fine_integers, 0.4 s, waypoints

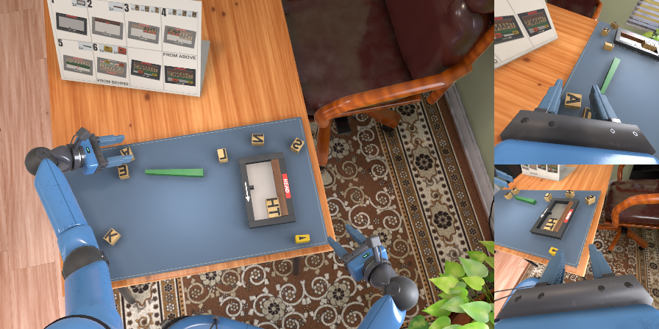R 490 -172 850, 53 63 -57, 76 -65 0, 46. L 573 451 814, 55 -65 -53, -76 -65 0, 52. Base. Camera 170 -10 2211, 31 8 -95, 27 -96 0
48986,-17199,84998,-22571,-10417,-11733,4620,57275,45075,81440,22106,-10232,12242,5202,0,0,0

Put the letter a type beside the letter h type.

48978,-17207,84999,-22569,-10416,-11734,4620,57309,45098,78704,22165,-10344,12286,5202,5,-6,-3
